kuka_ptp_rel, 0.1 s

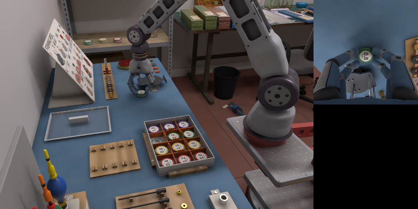R joints 39 29 106 0 46 -21, 735 -335 30, 0 0 -100, 95 -30 0, 30, tips 19 -23 146, 18 23 146, -18 23 147, -18 -23 147. Torso joints 262. Camera 903 634 583, -20 -82 -54, -97 24 0

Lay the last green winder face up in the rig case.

GRIP(30.6)
SET_index({index_x 0.0, index_y -1.1, index_z -0.6})
